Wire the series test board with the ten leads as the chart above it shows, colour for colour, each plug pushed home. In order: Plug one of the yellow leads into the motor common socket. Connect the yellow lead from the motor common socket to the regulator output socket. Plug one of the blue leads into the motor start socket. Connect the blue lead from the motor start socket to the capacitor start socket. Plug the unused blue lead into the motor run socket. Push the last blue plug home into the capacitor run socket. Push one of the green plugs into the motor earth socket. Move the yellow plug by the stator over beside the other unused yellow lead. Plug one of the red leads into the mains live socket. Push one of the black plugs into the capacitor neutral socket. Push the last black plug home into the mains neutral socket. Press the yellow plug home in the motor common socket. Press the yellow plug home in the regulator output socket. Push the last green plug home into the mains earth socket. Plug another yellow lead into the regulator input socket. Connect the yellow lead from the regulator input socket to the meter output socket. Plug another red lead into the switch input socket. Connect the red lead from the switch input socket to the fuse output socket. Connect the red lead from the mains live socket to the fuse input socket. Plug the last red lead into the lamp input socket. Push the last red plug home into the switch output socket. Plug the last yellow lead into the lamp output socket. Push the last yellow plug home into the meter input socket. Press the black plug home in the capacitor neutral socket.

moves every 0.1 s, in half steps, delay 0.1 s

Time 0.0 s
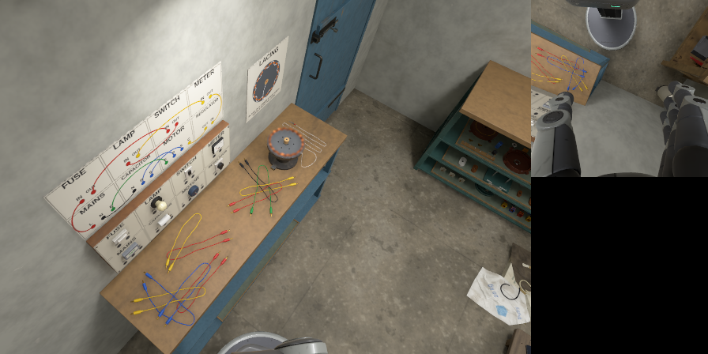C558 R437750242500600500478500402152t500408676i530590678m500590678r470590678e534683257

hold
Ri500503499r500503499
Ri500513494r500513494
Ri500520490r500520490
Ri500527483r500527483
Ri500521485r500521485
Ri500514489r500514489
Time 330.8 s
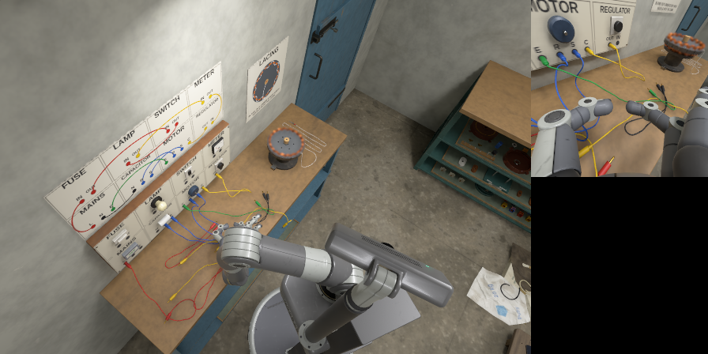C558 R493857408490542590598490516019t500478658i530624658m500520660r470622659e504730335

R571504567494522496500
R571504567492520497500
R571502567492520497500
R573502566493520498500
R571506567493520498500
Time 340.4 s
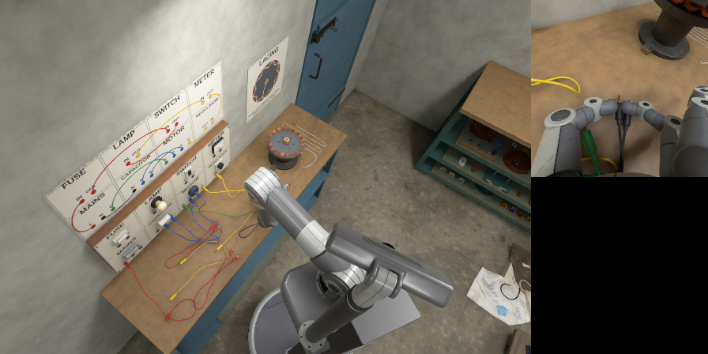C558 R529888464498564577598486515005t500485659i530621661m500513659r470624657e519748393

Rt500515490i500494505m500478486r500492506
Rt500516490i500492506m500477486r500492506
Ri500493505r500492506
Ri500494504m500479488r500492505
R500502500t500513492i500495504m500483491r500492505
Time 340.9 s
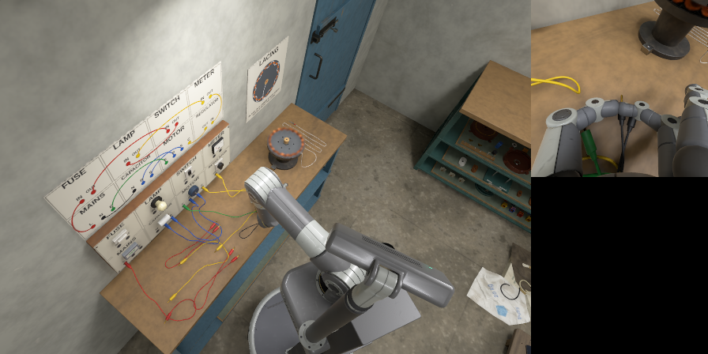C558 R529888464498564577598486515000t500488656i530611668m500506655r470613666e519748393

R498496501i500494504r500492505
Rt500513492m500482490r500492505
Rt500514492i500498501r500492505
R500500500500500500500i500499500m500482489r500492505
Rt500513492i500498501m500483490r500492505
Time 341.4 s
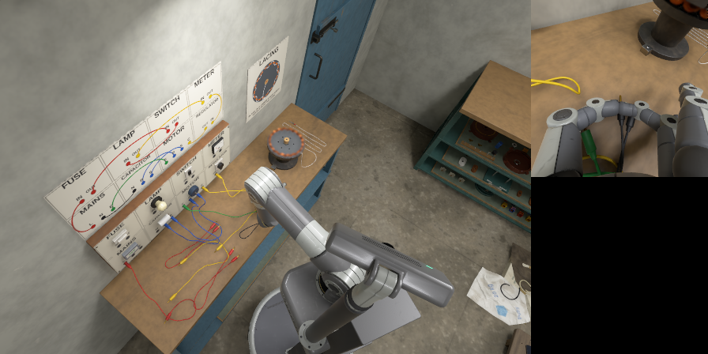C558 R529887464498564577598485515000t500489657i530605672m500506656r470607670e519747392

Rt500509494i500492504m500488493r500492505
Rt500505496i500491504m500493497r500492504
R498498501t500503497i500494503m500496498r500494503
R498490501t500497498i500507496m500503500r500502499
R505486502t500489501i500520488m500513503r500510494
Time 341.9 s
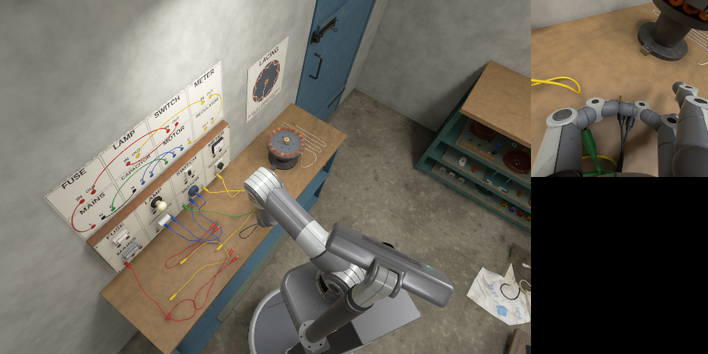C558 R529887464499564577598484515000t500488657i530597676m500507657r470602673e518746392

R517486506t500484503i500521487m500518504r500519487
R529492508501498502500t500488501i500516489
R532496509i500511491r500512490
R527498509t500498499i500507494m500502500
R515500505r500504497
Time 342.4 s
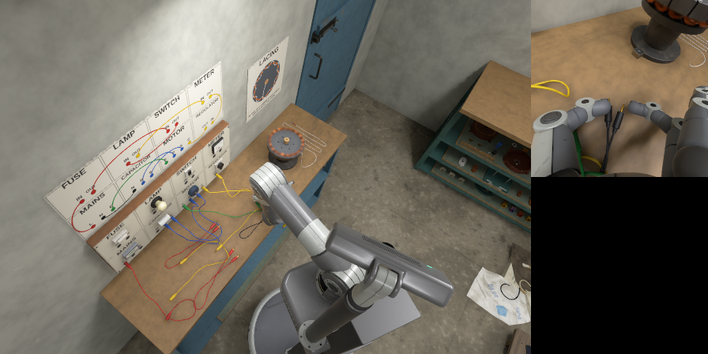C558 R535884466497564577598486516027t500474658i530621660m500524660r470622659e522744395

R506502500t500501500m500499500
R500504500
R500506500m500499500
R500508500m500499500
R500510500t500501500m500499500
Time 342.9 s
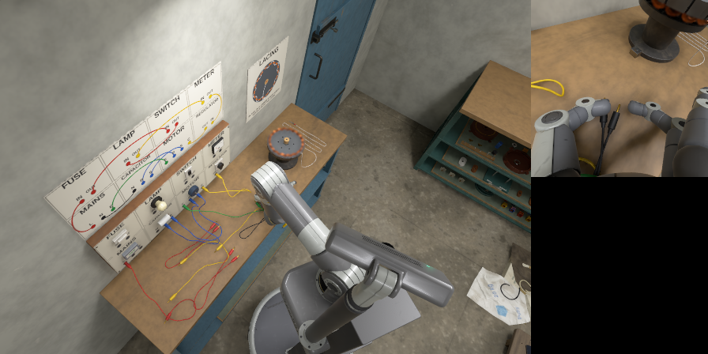C558 R536885466497564577598486516026t500474657i530625657m500523660r470625657e524745396

R500510500m500499500
R500508500t500501501
R502510499
hold
Rt500499502
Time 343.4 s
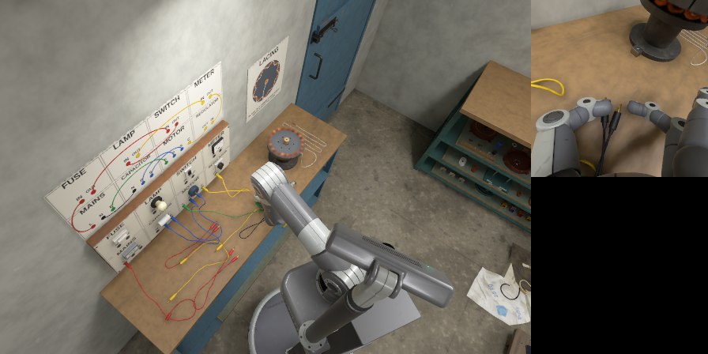C558 R536886466496563577598486516022t500477656i530625657m500522660r470625657e524746397

hold
Rt500498503
hold
Rt500496503
R499508498499500498500
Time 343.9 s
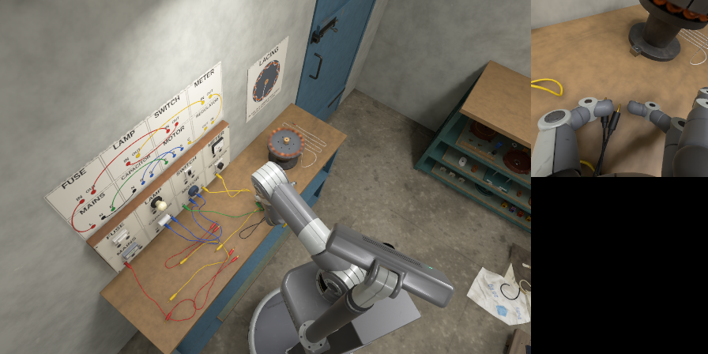C558 R536886466497563577598486515021t500479656i530625657m500522660r470625657e524746397

Rt500495504
Rt500494504
R498508501
R497510503t500493504
R497510508
R495510515t500492505
R494510522t500492505
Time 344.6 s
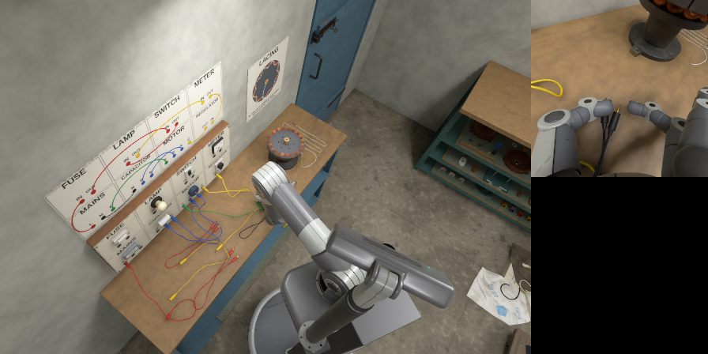C558 R536886467496564577598487516021t500478657i530625657m500522660r470625657e524746397

R495510521t500492505
R499508524
R498504527t500497502
R496500527t500502498
R493498526t500505497
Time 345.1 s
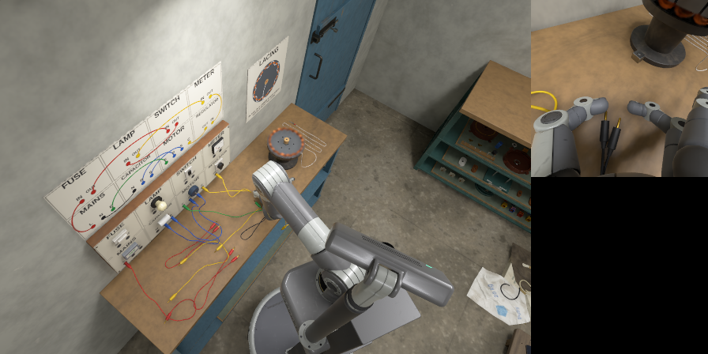C558 R534887474497564577598486515029t500470661i530625657m500522660r470625657e525747399

R494498524t500505497
R496500523
R497500519t500502499
R498500516
R497500510
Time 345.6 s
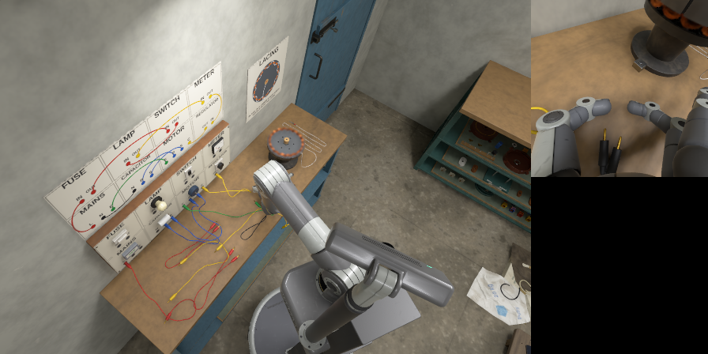C558 R533887480497564577598486515024t500475658i530625657m500522660r470625657e526748400

Re494502496
R500498500
hold
hold
hold
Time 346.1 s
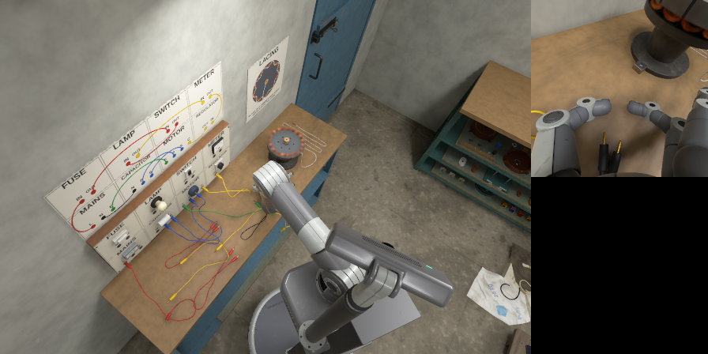C558 R533887481497564577598486515024t500475658i530625657m500522660r470625657e525749400

hold
hold
hold
hold
hold
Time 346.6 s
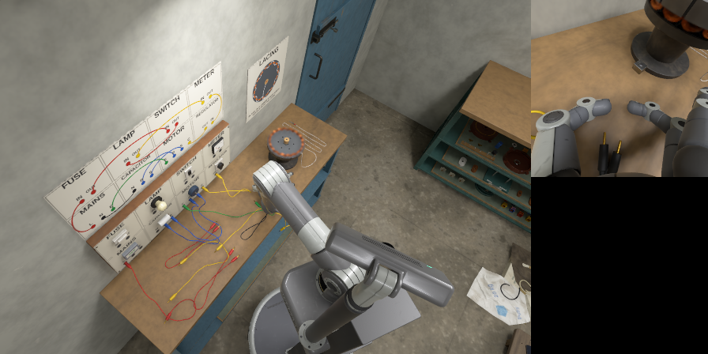C558 R533887481497564577598486515024t500475658i530625657m500522660r470625657e525749400

hold
hold
hold
R494500491496508500500
R489500483492518501500
